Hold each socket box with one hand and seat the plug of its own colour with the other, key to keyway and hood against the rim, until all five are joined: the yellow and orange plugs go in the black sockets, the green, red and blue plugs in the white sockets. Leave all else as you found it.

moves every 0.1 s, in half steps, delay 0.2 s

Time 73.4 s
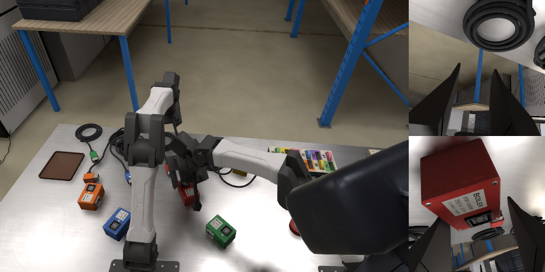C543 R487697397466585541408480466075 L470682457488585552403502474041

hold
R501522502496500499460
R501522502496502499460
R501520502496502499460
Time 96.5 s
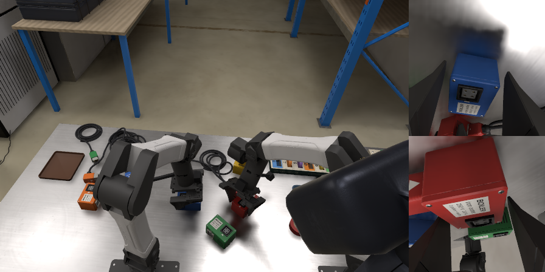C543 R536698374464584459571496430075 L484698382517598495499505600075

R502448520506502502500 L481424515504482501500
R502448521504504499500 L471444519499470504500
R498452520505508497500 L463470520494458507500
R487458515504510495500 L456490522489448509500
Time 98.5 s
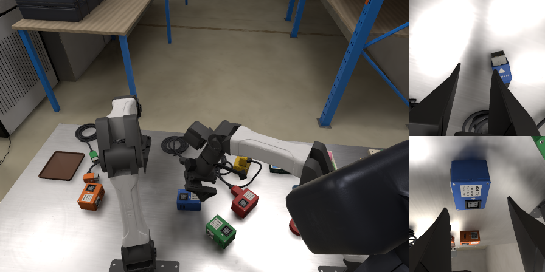C543 R498683381453588494512499401075 L446689404507599489402505481041

R446520507500524506500 L456510516489452507500
R457518504500518506500 L465510512492464506500
R468514503501514504500 L473508507493472504500
R477510501 L482506503
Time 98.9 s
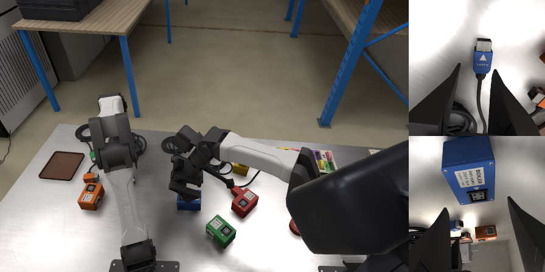C543 R489686381450586501496498400075 L438691408507599487413499451041

R485508502501504502500
hold
hold
R494526498501502498500 L495516494497498503500
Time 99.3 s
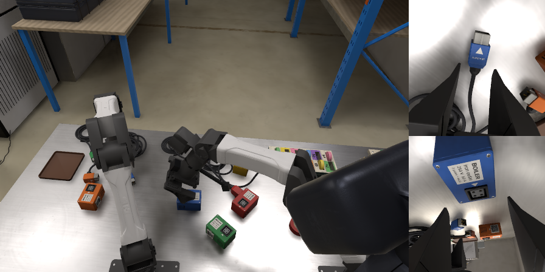C543 R487686382448585502493498400075 L437691409507599487416499446041

R492542498499502496500 L495530494499496504500
R492554498 L497544491499496502500
R490558497 L498542491
R490556497499500498500 L498536493
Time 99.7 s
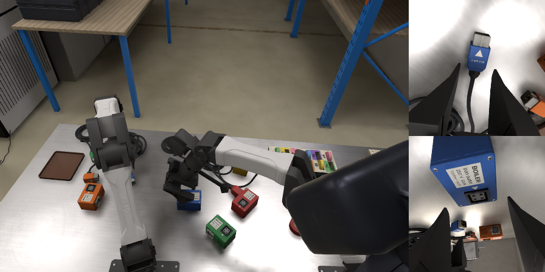C543 R486690382448586502492498400075 L437696409506599487417498445041

R492552498 L497530497
R494544498 L495526496
R497536497 L495520496
L497514497
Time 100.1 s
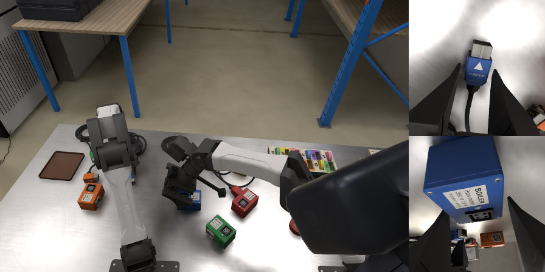C543 R485696382448586502493498400075 L437701408506599487417498445041

R499524496
hold
R499522496499500496460 L496508499498498501460
R499522496499500496460 L496508499
R499520496499500498460
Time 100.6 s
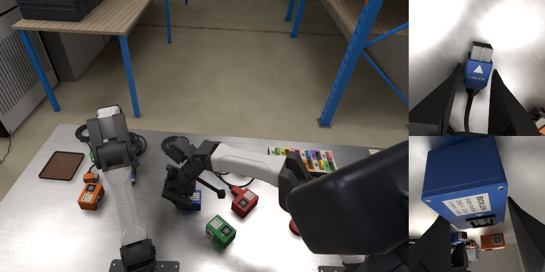C543 R484697382448586502493498400075 L437702408506599487417498445041

R499516496501500498490
R499518496501500498490
R501518496499500498490
hold
R499518496
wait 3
R498490501499498502500 L506480502502498499500
R496462507498496508500 L518454503506498495500
R497434503494490513500 L535438500510494488500
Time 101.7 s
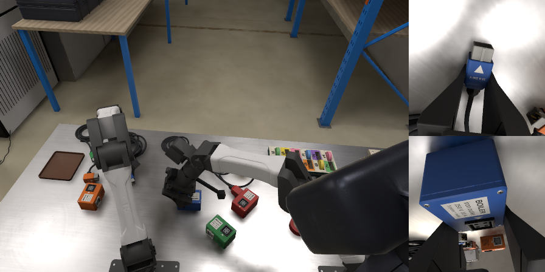C543 R485697382448586502493498400055 L437702408506599487417498445026

R501412504493486517500 L554432500516494482500
R511412505492484521500 L572436503524494476500
R516418503489482524500 L585446502525492472500
R518420501488480528500 L591458502522492467500
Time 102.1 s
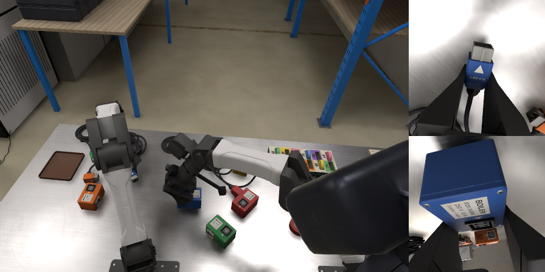C543 R486690381445583493500492400055 L444693408516599493419509442026

R515420498489478530500 L591466502521492465500
R513426498488478532500 L591470502519494464500
R509434498490478533500 L593472503519496464500
R511440499490480533500 L593474505520498462500
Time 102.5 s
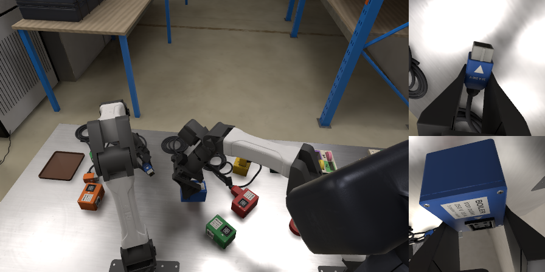C543 R489681381436574478514483402055 L461687408537593509427534441026

R511444499492480533500 L593476503518500461500
R512446502492480535500 L591480502514502460500
R512446502493480538500 L590482500512502460500
R512448502495482538500 L586482492510504461500
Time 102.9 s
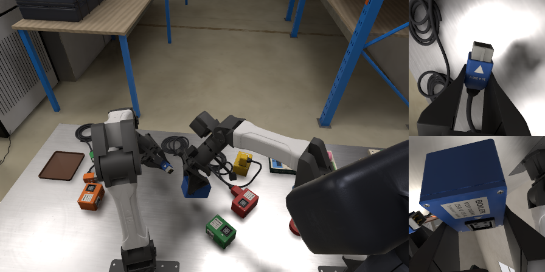C543 R492676381429560463529477407055 L477685410557580519438557445026

R513452500495482538500 L580480482508506465500
R513456500495484536500 L567478472506506473500
R513458500497486532500 L552478467504504480500
R511460499498490527500 L538480470
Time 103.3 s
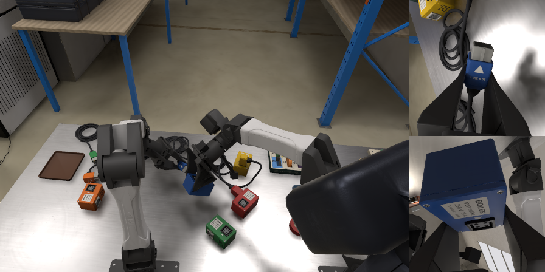C543 R495673381424543451544478413055 L492684408574565521452571449026

R506462500499492523500 L528482475
L520484483
hold
R500466500504498514500
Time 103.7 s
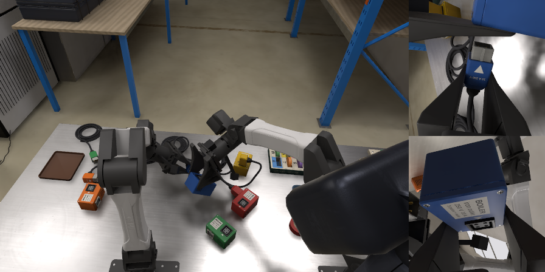C543 R497672380423533446550479416055 L497683403576561520455574450026

L508488494502504494500
hold
hold
L512490489502504494500
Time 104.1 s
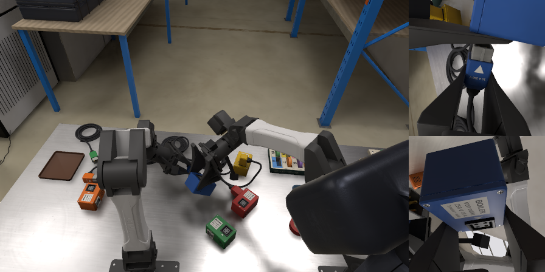C543 R497672380422532446551480416055 L497683403577561520455574450026

L513492483
L515494479502506494500
L515492479
L513490483
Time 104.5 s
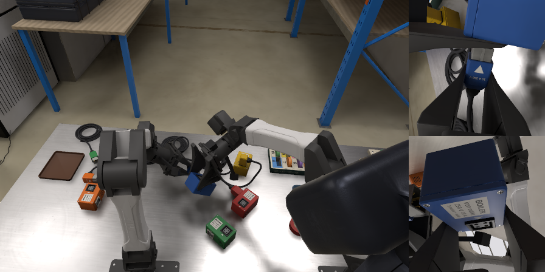C543 R497672380422532446551480416055 L498683401577561519454574450026

L512488487
L511488491502504494500
hold
hold
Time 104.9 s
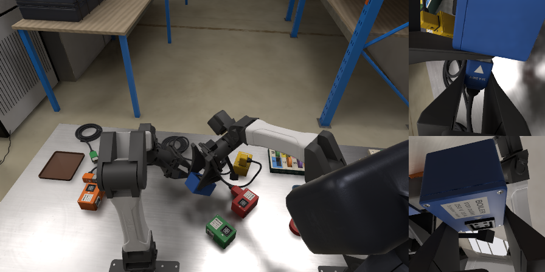C543 R497672380422532446551480416055 L498684400577561519454574450026

L512490489498506493500
L515492486496506493500
L514490488
R499464502 L514486489500502492500
R492464512511498514500 L520480483495504490500
R487464521518498518500 L524476476491506487500
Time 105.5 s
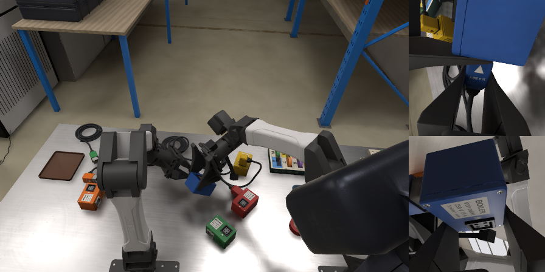C543 R497672380422532446551480416055 L499684399578560517454574451026

R490464533520502518500 L519482472491504487500
R492464539522504517500 L514490467491504489500
R487456536525502522500 L514496467489506495500
R484452533526500525500 L516496467486508498500
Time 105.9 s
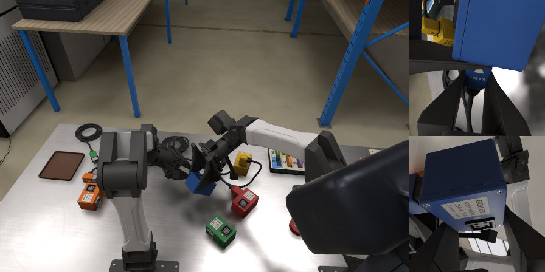C543 R497672381422533446551481416055 L500683398579559517455574450026

R487466536523502520500 L519480470489506488500
R490480541523504515500 L524464468491504474500
R482472559535506521500 L530466455483506474500
R473462575545506530500 L532468443475510478500
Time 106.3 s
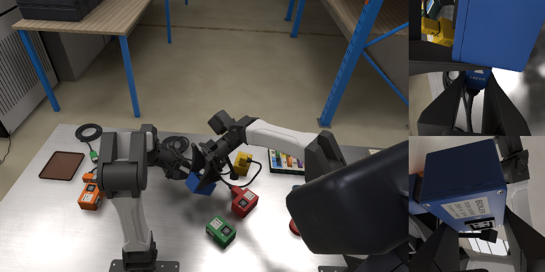C543 R497672381422533446551481416055 L500683398579560517455574450026

R472460579549506531500 L532468441475510480500
L532468441475510480500
hold
R473460577
R471458581549508531500 L532468441473510479500
R468456593554508535500 L537464434470512476500
R466454607564510538500 L541460425464512473500
R459448630577512544500 L548452410455514468500
R454442655589516550500 L554444397446516463500
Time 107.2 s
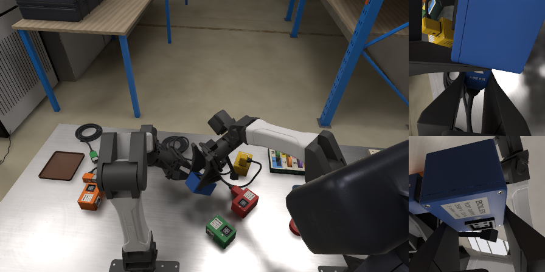C543 R497672382422533447550482415055 L500683397579559516456574449026

R448432681605520554500 L560434382440516457500
R446422703616524560500 L566426371431518452500
R442410727631528564500 L572416359422518447500
R439398751644532570500 L577406348413518443500
R436384775657536574500 L582396337404518436500
R436374790665538577500 L584390331399518434500
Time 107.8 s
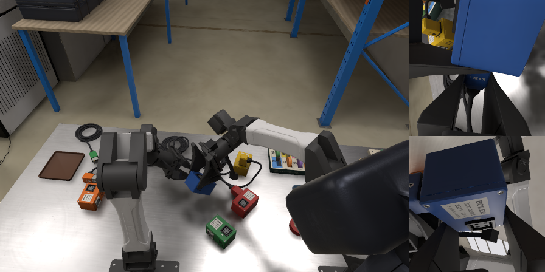C543 R497672383421534448550485415055 L500683397580559515455573449026

R439382774657536574500 L582396339404518436500
R439392753646532571500 L577402348411516440500
R440394749644532570500 L577406348413516441500
R439396751644532570500
L578404350413518441500
hold
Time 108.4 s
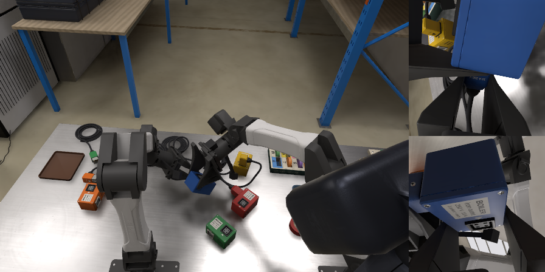C543 R496672383421534449550485414055 L500683396580559514456573448026

hold
R439398745641530567500 L575408353417518442500
R440398743
R438388763652534573500 L578400344410518440500
R437374788665538577500 L583390333401518435500
R436358811678542581500 L588380324392518428500
R437344830690546584500 L591370316384518426500
R436340832692546585500 L591366321384518426500
R439340830 L589368322384516426500
hold
R500500500500500500500 L500500500500500500500
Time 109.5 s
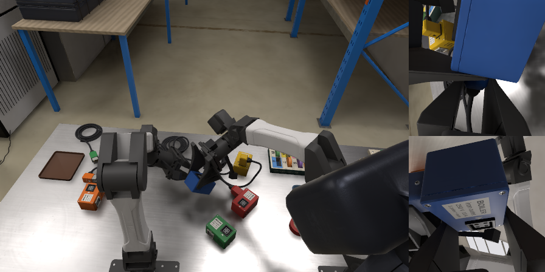C543 R496673384421534449549487414055 L501683395580558513455573448026

hold
hold
hold
hold
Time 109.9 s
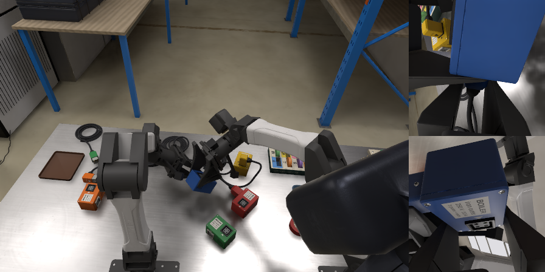C543 R498673383422533447549481415055 L501684398578560517454575453026

hold
L502494480489502495500
L505492491497502495500
L506490502501502496500
L505490504503500497500
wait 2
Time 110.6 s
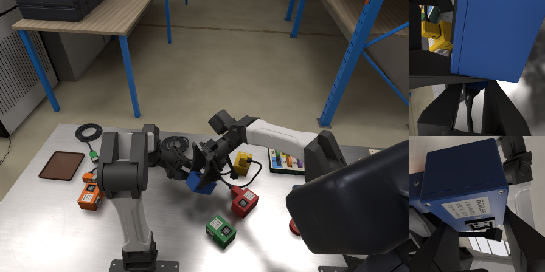C543 R497673382422534447550482415055 L501684398579560517453575453026

hold
R495492511507500504500
R495482503505498506500
R496476499502498507500
hold
hold
R503476476488496498500 L494494519510498503500
R509474455476494495500 L486498533517496507500
R514474454473494492500 L487498536519496508500
R514474454 L487498536
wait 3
R510474459476494495500 L490498533517496507500
R504476478487496500500 L497496518510500503500
R499478498500498506500 L506492502502502499522
R496478501502498507500 L506492500501502496500
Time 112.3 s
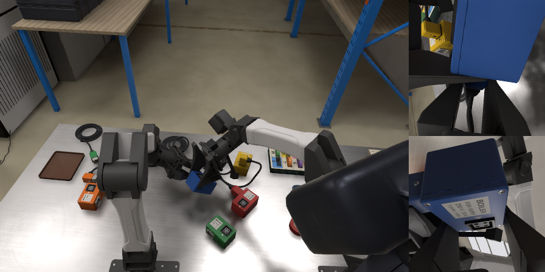C543 R497673382422534447550482415055 L501684399579559518454575453026

L504492501
hold
L499494502
L484490506502500501500
L464484510501498502500
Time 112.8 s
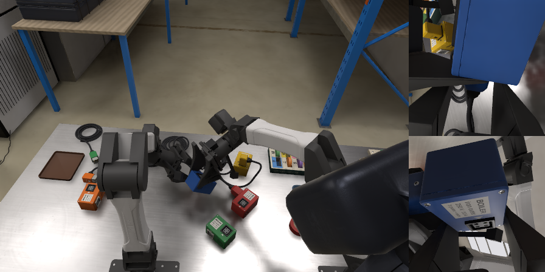C543 R497673382422534447550483415055 L501683398579558517454576453048

L438476513502498507500
R497478497501498504500 L426476511505498512500
R495482494504498499500 L419482505509502519500
R493484494509498492500 L421488499513504527500
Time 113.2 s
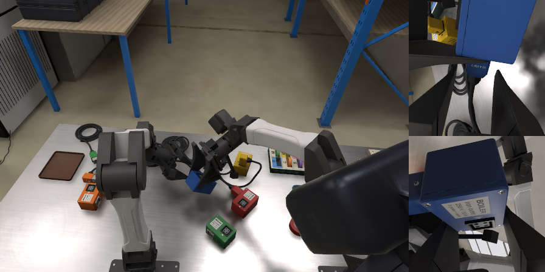C543 R497673382422534447550483415055 L493680400577561519452575454048

R493488496514498488500 L418492494514506531500
R495494496519500485500 L416496489513508533500
R499504498520500481500 L412494486514510536500
R500508500521498479500 L411492484514512538500
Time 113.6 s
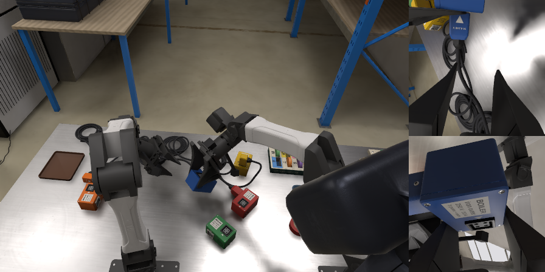C543 R496672382425543450549486414055 L478678399567571522439569461048

R499508502520496481500 L411496482508512536500
R501510502522496482500 L410502479504514535500
R502516501522496482500 L410506479502516534500
R499520502522494482500 L408508479498518533500
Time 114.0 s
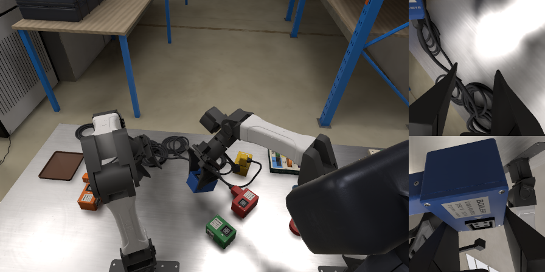C543 R497675382433560457548491413055 L461679396550584522421555471048

R499526502521494479500 L408512479495520532500
R501532504521494479500 L406518478493520531527
R501534502520492481500 L406520480491520531500
R499534504520492483500 L405522482489520530500
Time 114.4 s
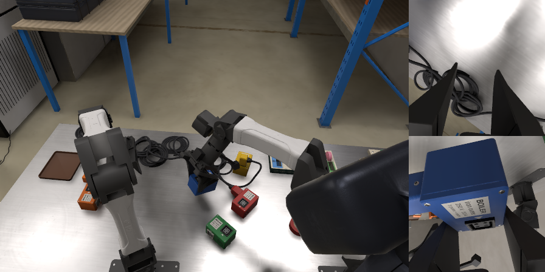C543 R497681383444575465550497413055 L444681393533593517408535483048

R497540503517494486500 L402524487489522530500
R497544503514494489500 L400526491489522528500
R495538503510496495500 L406526495488520526500
R495530503509496498500 L416524496489518522500
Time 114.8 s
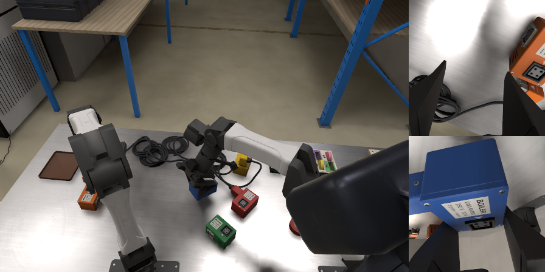C543 R498689384454584471553500415055 L426685389515599507401515495075

R496526501 L434520497490514518500
R498516501504498501520 L450514500494510513500
R493502502 L468508503496506507500
hold
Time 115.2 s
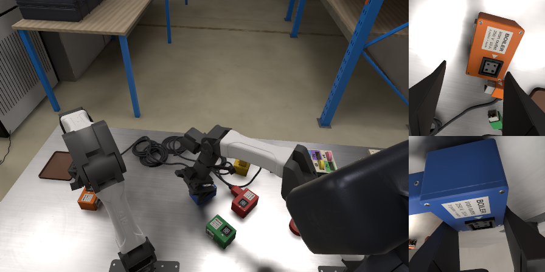C543 R498696384457586473554501416055 L412689388502600499400502506075

hold
hold
hold
L494520498
L497536495498500501500
